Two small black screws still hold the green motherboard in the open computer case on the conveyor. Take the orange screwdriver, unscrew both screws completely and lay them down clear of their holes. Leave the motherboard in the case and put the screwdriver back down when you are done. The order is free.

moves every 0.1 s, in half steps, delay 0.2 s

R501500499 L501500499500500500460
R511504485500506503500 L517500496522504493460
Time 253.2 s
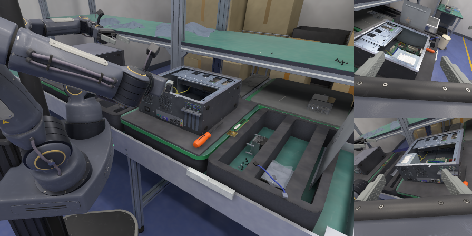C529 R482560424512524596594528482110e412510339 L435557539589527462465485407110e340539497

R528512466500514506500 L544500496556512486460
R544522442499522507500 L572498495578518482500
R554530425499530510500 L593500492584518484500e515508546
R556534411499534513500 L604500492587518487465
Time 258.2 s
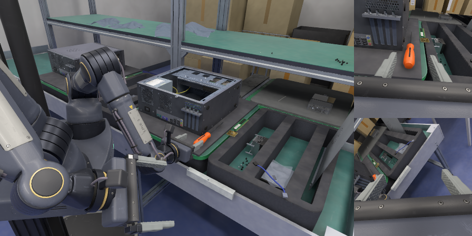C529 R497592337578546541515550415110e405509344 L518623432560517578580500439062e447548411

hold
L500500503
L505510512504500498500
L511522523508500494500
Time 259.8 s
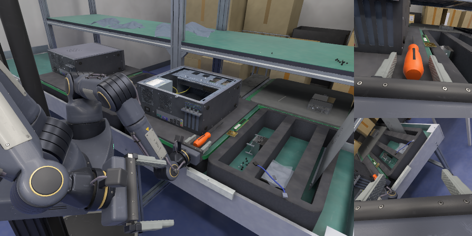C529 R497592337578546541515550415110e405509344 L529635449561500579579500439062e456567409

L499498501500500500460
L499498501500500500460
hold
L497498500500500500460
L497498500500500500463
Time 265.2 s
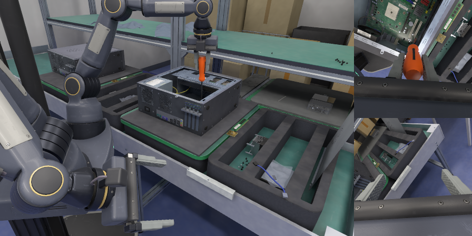C529 R497592337578546541515550415110e405509344 L526573479504600504594497466032e446515486

L490542491493574499500
L493534493497574497500
L496526496498568496500
L497514497498544496500
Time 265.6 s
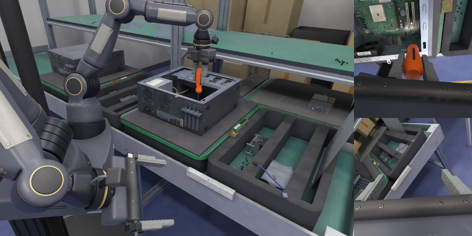C529 R497592337578546541515550415110e405509344 L524583476498600493562496422032e448517491

hold
L497498503
L497498503500500500500
hold
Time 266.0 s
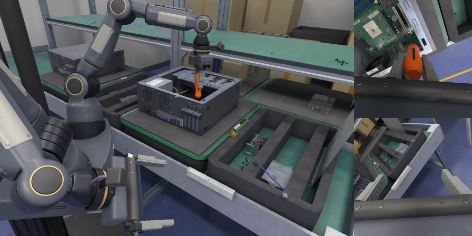C529 R497592337578546541515550415110e405509344 L523587475498600493533494406032e448518493

hold
L499502499
L499506499
L496510499
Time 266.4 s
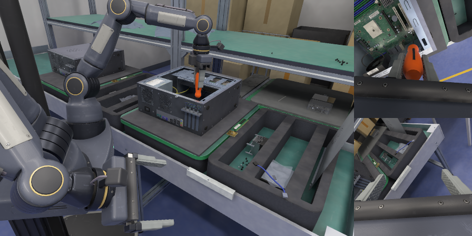C529 R497592337578546541515550415110e405509344 L523587475498600493533494406032e448518493

L497512500
L497508500
L497504500500492500500
L499502499502454504500
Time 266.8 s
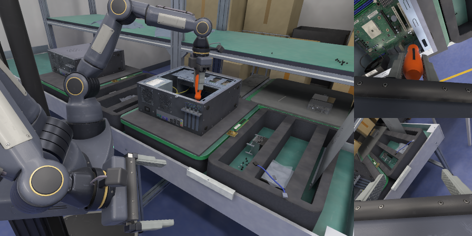C529 R497592337578546541515550415110e405509344 L523589475498600493533494406032e448518493

L499502499502414507500
L499502499502394507500
L499502499503388508500e499492472
Re491502498 L500502500503386508500
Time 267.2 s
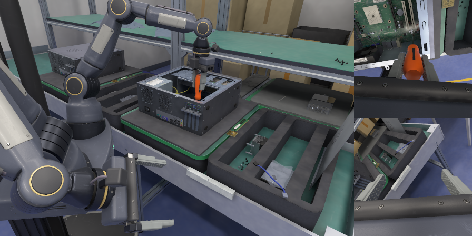C529 R497592337578547541515550415110e405509344 L523589475498600493569496428032e448518491

L500502500503386508500
L500502500503388508500
L500502500503388508500
L500502500505390507500
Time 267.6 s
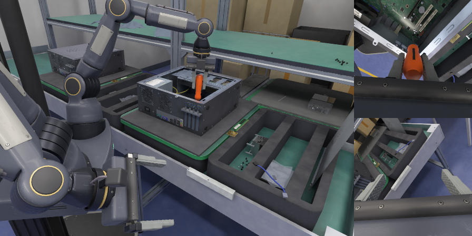C529 R497592337578546541515550415110e404509344 L524589475497600492600503503032e448517486

R497498500 L499502501505388507500
L500502503503388508500e501496469
L499502504503388508500
L500502503505386507500
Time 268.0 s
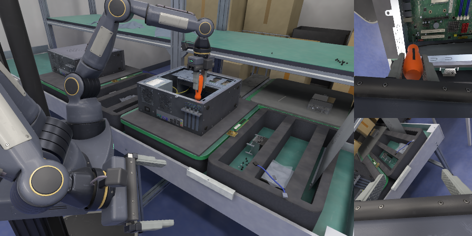C529 R496592337578546541515550415110e404509344 L524589474498600492566507575032e449516481

L497502503505388507500
L499502504503388508500
L499502504503386508500
L497502503503386508500e504504463
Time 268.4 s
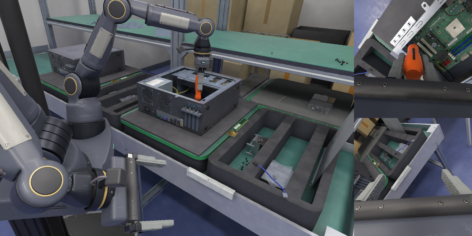C529 R496592337578546541515550415110e404509344 L524589475498600492489507599032e449515475

L496502502505388507500
L496502502505388507500
L496502502503388508500
L497502503503390508500
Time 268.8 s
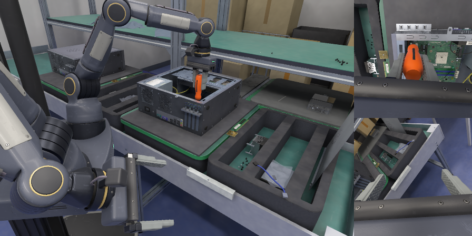C529 R497592337578547541515550415110e404509344 L524589475498600492426504567032e449516469

L496502502503386508500
L494502500503388508500e505510459
L494502500503388508500
L496502499503390508500
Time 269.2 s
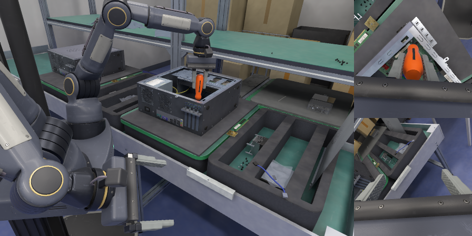C529 R497592337578546541515550415110e404509344 L524589476498600492401497490032e450517463

L496502499503396508500
L497502500503434506500
hold
L496502502500496500500
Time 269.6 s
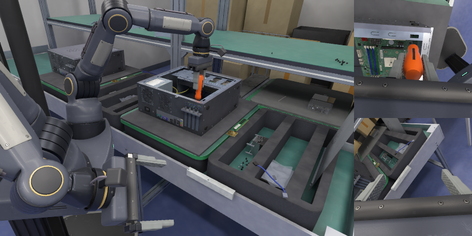C529 R497592337578546541515550415110e404509344 L524589475498600493443493418032e451519455

hold
hold
L499496501
L499492501500506500500
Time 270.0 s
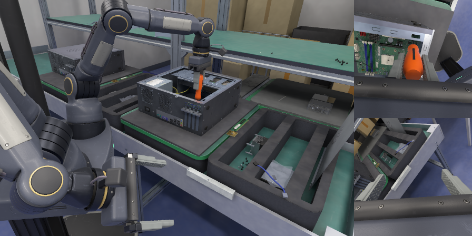C529 R496592337578546541515550415110e404509344 L523589475498600493447493415032e451520454

L499492501500546497500
L499494501498588493500
L499496504497606492500e496490529
L499498504497608492500
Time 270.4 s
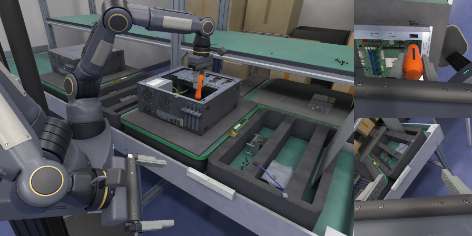C529 R497592337578546541515550415110e404509344 L524588475498600493429494430032e451519455

L500500500497610492500
L500498500497610492500
L500498500497610492500
L499498501497610492500
